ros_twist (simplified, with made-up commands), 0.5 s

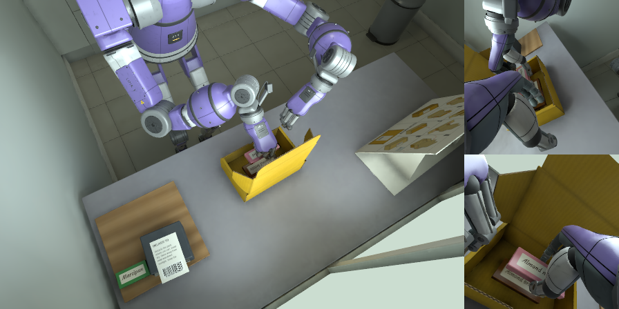R 518 72 110, 0 0 -100, 100 4 0, 22, tips 15 21 124, 16 70 125, 7 45 63, -10 43 56. L 464 220 131, -1 7 -100, -16 99 7, 62, tips 15 -8 124, 21 -85 125, 4 -86 125, -13 -86 122. Base. Camera 806 -221 935, -35 22 -91, 48 88 3

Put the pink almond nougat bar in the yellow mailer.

right_twist: {linear: {x: 0.019, y: 0.001, z: -0.087}, angular: {x: 0.00, y: 0.00, z: 0.00}}
right_gripper: {position: 0.006}
right_thumb: {thumb_x: 0.000, thumb_y: 0.000, thumb_z: 0.000}
right_index: {index_x: 0.000, index_y: 0.000, index_z: 0.000}
right_middle: {middle_x: 0.000, middle_y: 0.000, middle_z: 0.000}
right_ring: {ring_x: 0.000, ring_y: 0.000, ring_z: 0.000}
left_twist: {linear: {x: 0.000, y: 0.000, z: 0.000}, angular: {x: 0.00, y: 0.00, z: 0.00}}
left_gripper: {position: 0.063}
left_thumb: {thumb_x: 0.000, thumb_y: 0.000, thumb_z: 0.000}
left_index: {index_x: 0.000, index_y: 0.000, index_z: 0.000}
left_middle: {middle_x: 0.000, middle_y: 0.000, middle_z: 0.000}
left_ring: {ring_x: 0.000, ring_y: 0.000, ring_z: 0.000}
cmd_vel: {linear: {x: 0.000, y: 0.000}, angular: {z: 0.000}}
